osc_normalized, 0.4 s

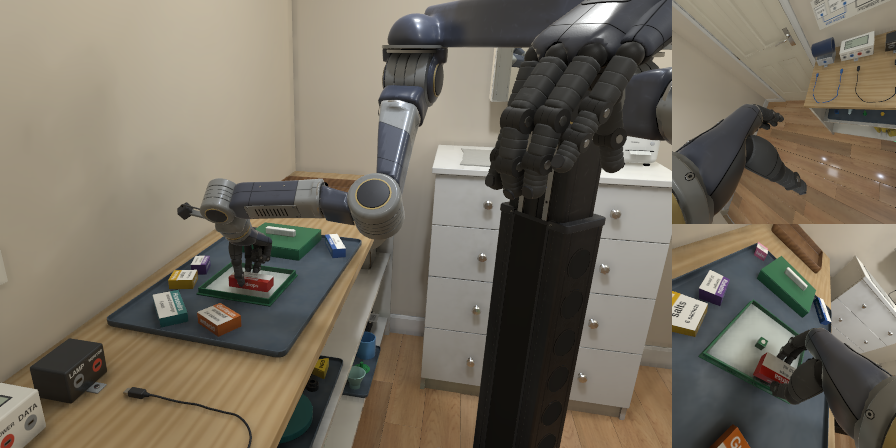R 402 -359 59, 0 0 -100, -71 -70 0, 32, tips 15 21 125, 24 67 126, 7 68 125, -10 42 56, -22 42 51. L 383 390 460, 0 0 -100, -100 0 0, 96, tips 15 12 123, 21 -106 124, 4 -106 125, -13 -107 122, -28 -104 102. Base. Camera 701 631 542, -44 -83 -33, -88 47 0

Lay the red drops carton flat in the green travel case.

[-0.007, 0.000, -0.107, -0.004, 0.004, -0.038, 0.65, 0.000, 0.000, 0.000, 0.000, 0.000, 0.000, 0.000, 0.000, 0.000, 0.000, 0.000, 0.000, 0.000, 0.000, 0.000, 0.000, 0.000, 0.000, 0.000, 0.000, 0.000, -1.00, 0.000, 0.000, 0.000, 0.000, 0.000, 0.000, 0.000, 0.000, 0.000, 0.000, 0.000, 0.000, 0.000, 0.000, 0.000, 0.000, 0.000, 0.000]
